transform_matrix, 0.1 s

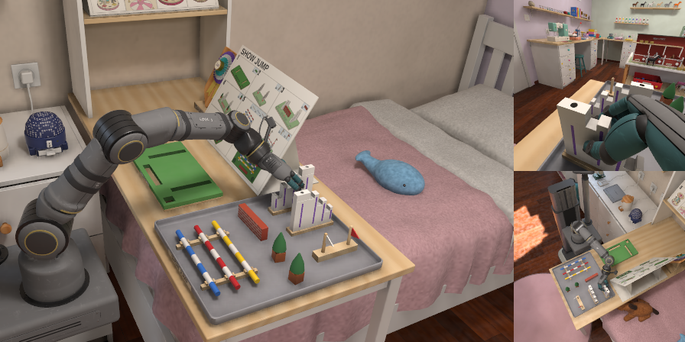R 643 -72 72, 64 -1 -76, -2 -100 0, 11, tips 13 26 104, 20 50 106, 6 50 105. Base. Camera -56 -993 796, 46 73 -52, 87 -49 7
matrix: 0.764 -0.023 0.645 0.643 -0.020 -1.000 -0.012 -0.072 0.645 -0.004 -0.764 0.072; gripper: 0.011; thumb: 0.013 0.026 0.104; index: 0.020 0.050 0.106; middle: 0.006 0.050 0.105
base: 0.000 0.000 0.000

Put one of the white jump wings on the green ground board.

matrix: 0.766 -0.032 0.642 0.642 -0.028 -0.999 -0.016 -0.072 0.643 -0.006 -0.766 0.087; gripper: 0.000; thumb: 0.015 0.041 0.099; index: 0.018 0.041 0.102; middle: 0.005 0.043 0.102
